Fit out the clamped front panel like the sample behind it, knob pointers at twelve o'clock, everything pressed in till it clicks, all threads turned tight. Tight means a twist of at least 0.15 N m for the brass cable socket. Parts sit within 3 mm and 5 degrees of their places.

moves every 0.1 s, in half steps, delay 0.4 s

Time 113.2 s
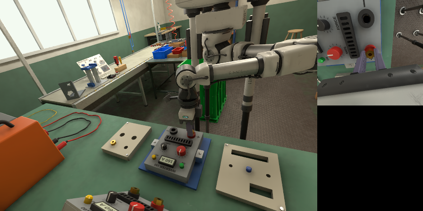C530 R518603363500600500554500584021e607542360

R500500500500616500500
R500500500500616500500e503514500
R500500500500616500500
R500500500500618500500
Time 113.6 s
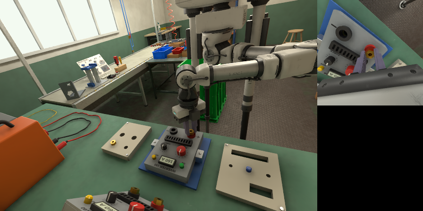C530 R518603363500600500596500529021e607544360

R500500500500618500500
R500500500500610500500
R500500500500572500500
hold
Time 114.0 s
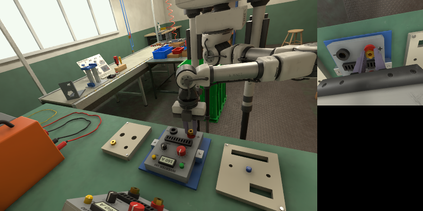C530 R518603363499600500587501451021e607547360

hold
R500500500500500500500
hold
R500500500500500500512
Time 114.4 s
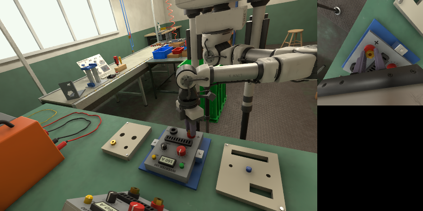C530 R518603363499600500533501406021e607548360

hold
hold
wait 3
R500500500500476500500
R500500500500434500500
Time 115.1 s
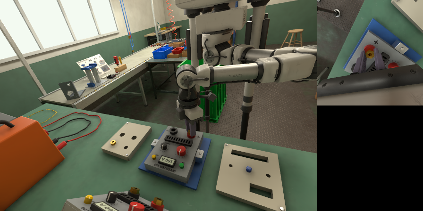C530 R518603363499600500533501406033e607548360

R500500500500398500500e500496500
R500500500500386500500
R500500500500384500500
R500500500500384500500
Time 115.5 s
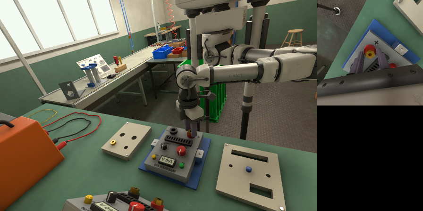C530 R518603363499600500550501414033e607547360

R500500500500382500500
R500500500500382500500e503496500
R500500500501384501500
R499500501501384501500
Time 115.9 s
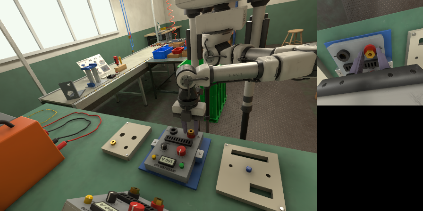C530 R518603363500600500597500475033e607546360

R500500500500384500500
R500500500500384500500
R500500500500384500500
R500500500500384500500
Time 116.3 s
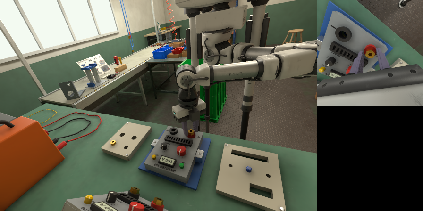C530 R518603363499600501590501544033e607545360

R500500500500384500500
R500500500500382500500
R500500500500382500500e501492501
R500500500500384500500
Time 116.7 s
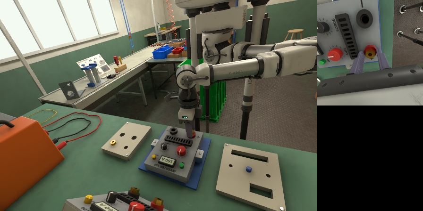C530 R518603363499600500521500598033e607541360

R500500500500384500500
R500498500500384500500
R500500500500384500500
R500500500500384500500
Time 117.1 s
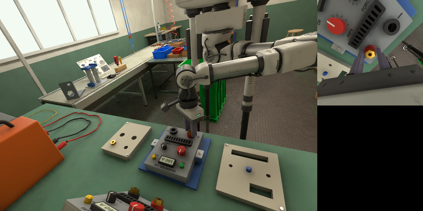C530 R518603364499600500444499583033e607539360

R500500500500384500500
R500500500500384500500e499488501
R501500501500382500500
R500500500500382500500
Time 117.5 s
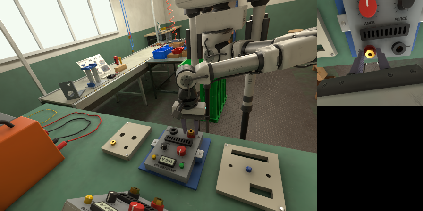C530 R518603364500600500401499517033e607535361

R500500500500408500500
R500500500500452500500
R500500500500486500500
R500500500500498500500
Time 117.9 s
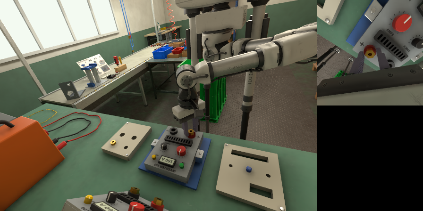C530 R518603364499600500414500448033e607533361

R500500500500500500467
hold
hold
hold
